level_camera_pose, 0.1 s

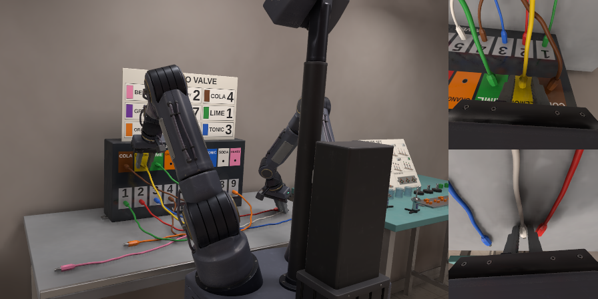R 268 458 1517, 38 85 37, -70 0 71, 14. L -277 262 1337, -27 85 45, -86 0 -51, 29. Base. Camera 475, 1 14 99, 100 -5 0
R567615629538585537430500571014 L431565584473585545414500449029 B500500500

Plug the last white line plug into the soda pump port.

R567614629537585537429500570000
